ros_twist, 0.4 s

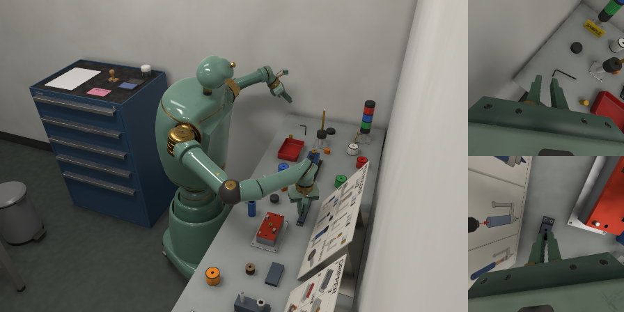R 591 -202 59, 0 1 -100, -88 -48 0, 8. L 341 528 150, 59 27 -76, 42 -91 1, 19. Base. Camera 789 -1327 1157, -32 74 -59, 93 37 -4

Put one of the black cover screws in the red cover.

right_twist: {linear: {x: 0.001, y: 0.001, z: 0.007}, angular: {x: 0.00, y: 0.00, z: 0.00}}
right_gripper: {position: 0.000}
left_twist: {linear: {x: 0.000, y: 0.000, z: 0.000}, angular: {x: 0.00, y: 0.00, z: 0.00}}
left_gripper: {position: 0.019}
cmd_vel: {linear: {x: 0.000, y: 0.000}, angular: {z: 0.000}}
